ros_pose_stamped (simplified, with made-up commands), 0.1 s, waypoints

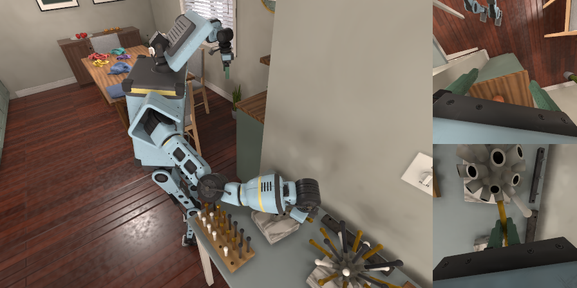R 525 -554 977, 16 21 -96, 70 67 26, 11. L 340 291 1216, 0 0 -100, 0 100 0, 110. Base. Camera 215 -1002 1742, 2 77 -64, 100 -7 -6
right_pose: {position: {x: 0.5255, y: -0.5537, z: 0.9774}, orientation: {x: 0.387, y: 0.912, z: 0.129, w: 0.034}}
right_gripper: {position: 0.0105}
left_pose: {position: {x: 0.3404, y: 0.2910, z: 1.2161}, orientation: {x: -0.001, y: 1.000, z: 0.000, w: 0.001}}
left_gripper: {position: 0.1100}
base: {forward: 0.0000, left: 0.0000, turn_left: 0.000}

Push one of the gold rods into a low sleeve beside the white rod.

right_pose: {position: {x: 0.5182, y: -0.5445, z: 0.9715}, orientation: {x: 0.385, y: 0.914, z: 0.123, w: 0.040}}
right_gripper: {position: 0.0000}
left_pose: {position: {x: 0.3407, y: 0.2903, z: 1.2156}, orientation: {x: 0.005, y: 1.000, z: -0.001, w: 0.004}}
base: {forward: 0.0000, left: 0.0003, turn_left: 0.001}
